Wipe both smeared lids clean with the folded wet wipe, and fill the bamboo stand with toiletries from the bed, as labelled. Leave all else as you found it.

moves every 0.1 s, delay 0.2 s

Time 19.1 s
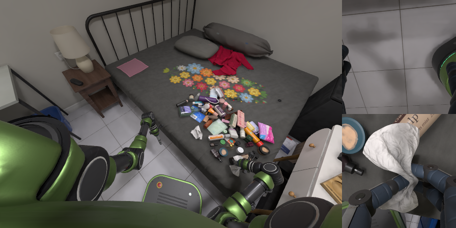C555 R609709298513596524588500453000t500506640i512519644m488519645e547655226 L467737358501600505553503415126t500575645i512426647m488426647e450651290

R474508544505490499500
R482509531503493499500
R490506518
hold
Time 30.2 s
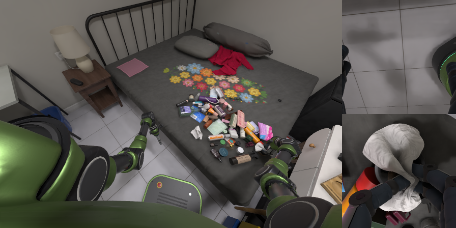C555 R679721323503600499465500406000t500507639i512519645m488519645e603636263 L467737358501600505553503415126t500575645i512426647m488426647e450651290

R511489503
R504477501501499500500
R490465493502491502500
R473462481502482505500
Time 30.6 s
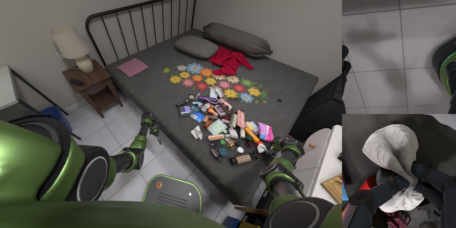C555 R683720323503600498465499406000t500507639i512519645m488519645e606633264 L467737358501600505553503415126t500575645i512426647m488426647e450651290

R455468468504472506500
R442476458505465507500
R433486452507461506500
R429493449508460504500
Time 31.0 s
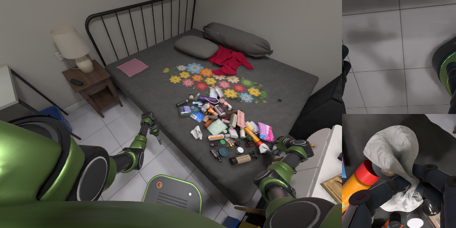C555 R674709317499600502485501401000t500507639i512519645m488519645e596643254 L467737358501600505553503415126t500575645i512426647m488426647e450651290

R427500449508461501500
R426504449507462498500
R426510450505463495500
R427515452502464492500
